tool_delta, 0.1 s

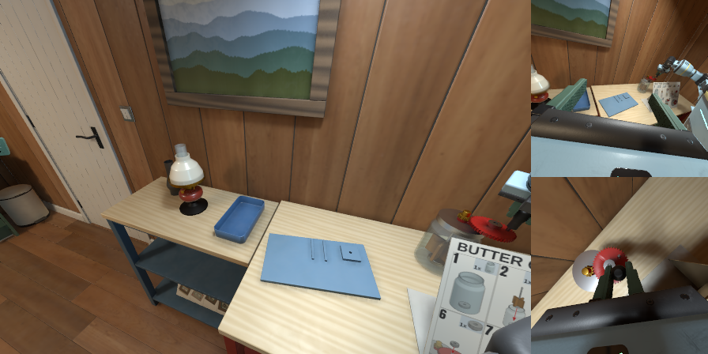R 628 327 371, 41 87 29, 56 1 -83, 22. L -283 87 176, 73 14 67, 68 -2 -73, 110. Base. Camera 1451, 0 51 86, 100 0 0

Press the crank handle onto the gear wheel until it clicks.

R513499508500500500480
